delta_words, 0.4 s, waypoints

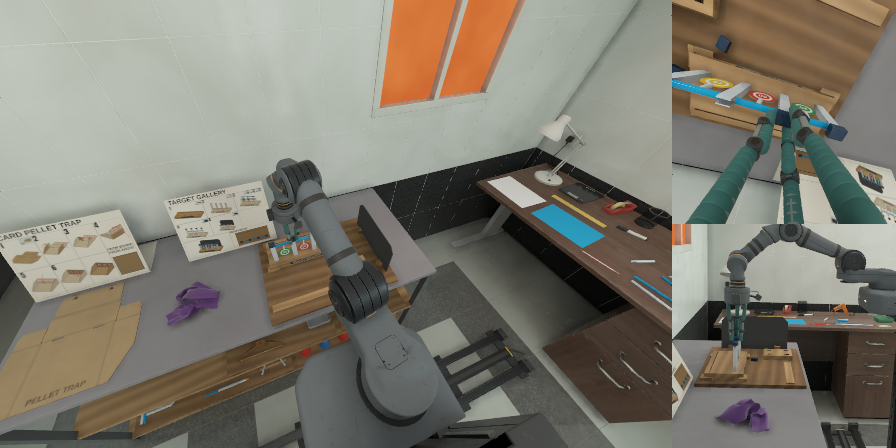R -191 760 628, -1 100 0, -17 0 -99, 25. Base. Camera 919, 0 73 68, 100 0 0

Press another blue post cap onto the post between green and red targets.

R right 1 up 3 tipaway 0 close 25
